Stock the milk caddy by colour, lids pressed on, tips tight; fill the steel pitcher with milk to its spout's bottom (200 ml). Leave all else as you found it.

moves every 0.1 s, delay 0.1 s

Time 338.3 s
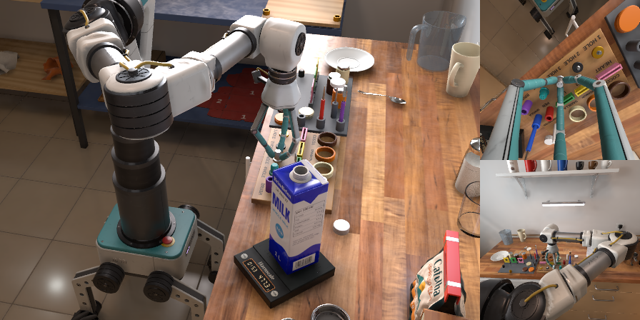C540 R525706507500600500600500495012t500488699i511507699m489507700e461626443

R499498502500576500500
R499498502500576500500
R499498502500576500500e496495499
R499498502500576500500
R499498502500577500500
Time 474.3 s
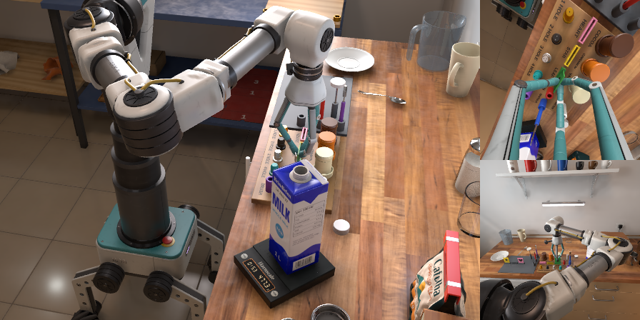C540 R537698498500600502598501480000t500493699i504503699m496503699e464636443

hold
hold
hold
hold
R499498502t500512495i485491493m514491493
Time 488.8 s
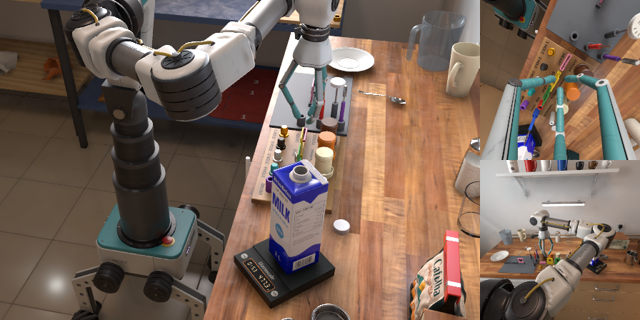C540 R542686523498600500597502478021t500483699i515509699m485509699e483623456

R512486567500500499500e537485540
R512493569e537489543
R513497569500500498500
R513501569
R513505569
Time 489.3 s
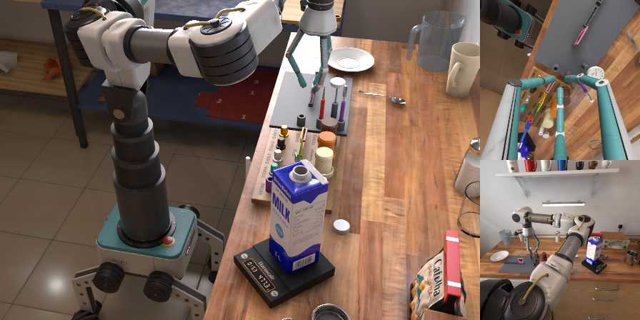C540 R548683550499600500597501478022t500483699i515509699m485509699e498618474

R512513565500499499500
R510521559
R507526543
R504527526e511512516
R501520512
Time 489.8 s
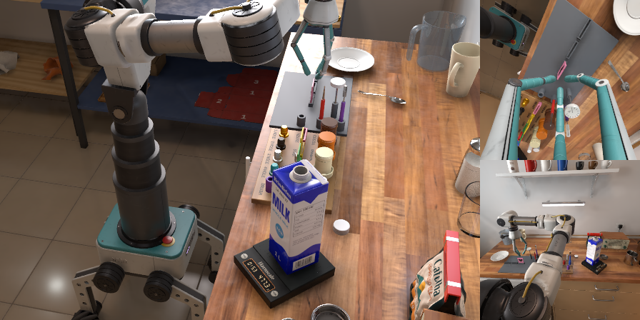C540 R553691571499600499598501479022t500483699i515509699m485509699e509621491

hold
hold
hold
hold
hold
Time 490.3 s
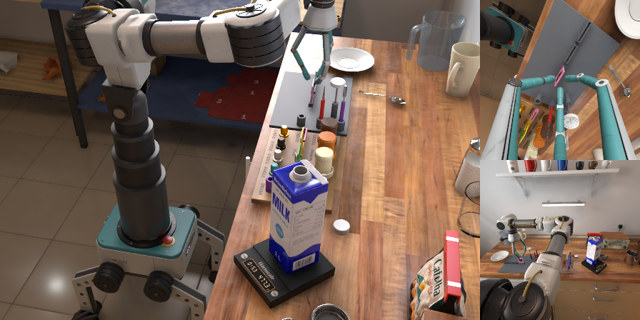C540 R553694571500600500598500479022t500483699i515509699m485509699e509622491

hold
R499506502
R499512502
R499517502
R499516502500501499500
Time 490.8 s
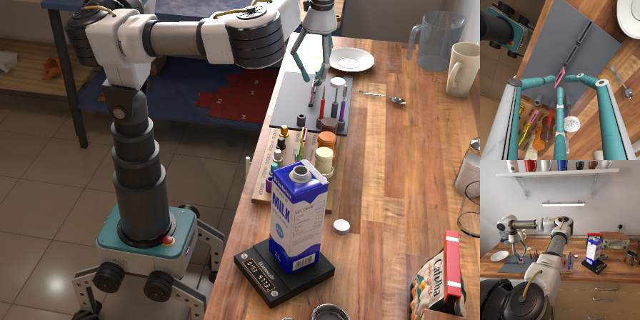C540 R553697572500600500598500479022t500483699i515509699m485509699e510624491

R499511502
hold
hold
R499500501500500500500
hold
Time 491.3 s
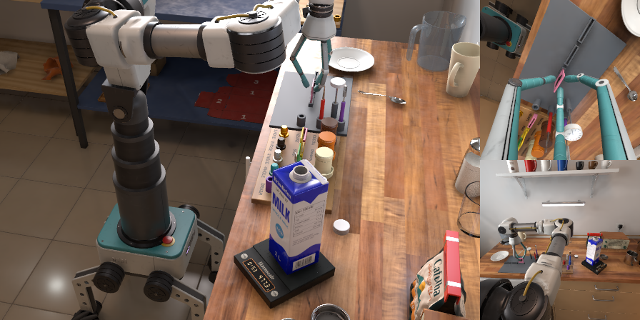C540 R553700572500600500597500478022t500483699i515509699m485509699e510625491

hold
Rt500505500i496497500m504497500
hold
Rt500505500m504497500
Rt500505500i496498500m504498500
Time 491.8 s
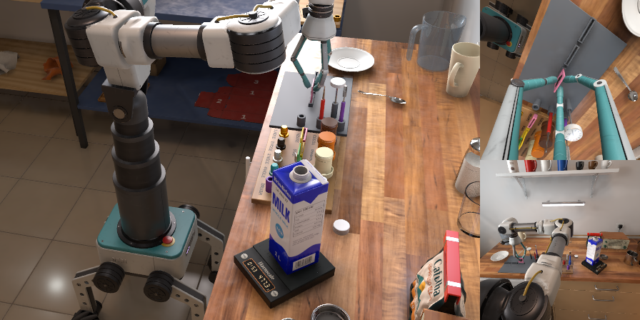C540 R553700572500600500598500478012t500488699i511506699m489506699e510625491

Rt500505500i496498500m504498500
Rt500505500i496498500m504498500
Rt500499500i496497500m504497500
Rt500499500i496497500m500499500
Ri496497500
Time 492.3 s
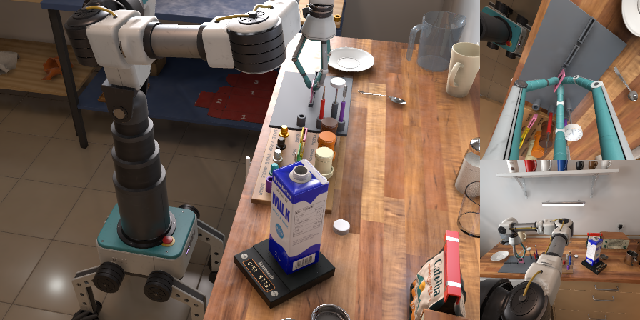C540 R553700572500600500598500478004t500490700i506504700m493504700e510625491

Rt500504499i497498499m504498499
Rt500510496i490494495m512493495
Rt500516494i483489491m519489491
Rt500517493i480488489m521488489
Ri481488490m520488490
